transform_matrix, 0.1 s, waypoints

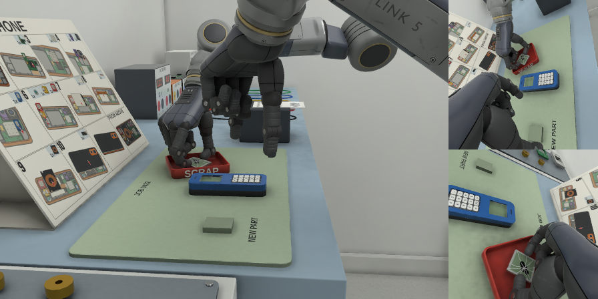R 532 -126 12, -8 3 -100, 38 93 0, 19, tips 16 23 107, 17 69 108, 6 45 63, -10 43 56, -22 42 51. L 407 71 117, 0 0 -100, -58 82 0, 51, tips 15 -2 124, 15 -92 126, 6 -44 74, -10 -40 66, -22 -39 60. Base. Camera 334 584 243, 20 -94 -26, -98 -20 -2
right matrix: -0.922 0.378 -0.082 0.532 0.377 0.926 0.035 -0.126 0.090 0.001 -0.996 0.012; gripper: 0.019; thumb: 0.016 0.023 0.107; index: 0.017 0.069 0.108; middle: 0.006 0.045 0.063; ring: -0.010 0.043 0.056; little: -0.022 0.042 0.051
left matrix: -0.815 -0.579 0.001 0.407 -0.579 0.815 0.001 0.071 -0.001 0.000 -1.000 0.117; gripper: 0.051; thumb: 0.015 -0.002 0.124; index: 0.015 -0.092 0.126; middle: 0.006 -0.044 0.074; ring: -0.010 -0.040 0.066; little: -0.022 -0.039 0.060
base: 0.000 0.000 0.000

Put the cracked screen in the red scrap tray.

right matrix: -0.920 0.382 -0.082 0.533 0.381 0.924 0.032 -0.125 0.088 -0.002 -0.996 0.007; gripper: 0.004; thumb: 0.017 0.028 0.105; index: 0.018 0.062 0.105; little: -0.021 0.042 0.051
left matrix: -0.821 -0.571 -0.001 0.407 -0.571 0.821 -0.003 0.071 0.003 -0.002 -1.000 0.117; gripper: 0.050; index: 0.015 -0.091 0.126; ring: -0.010 -0.040 0.065; little: -0.021 -0.039 0.059
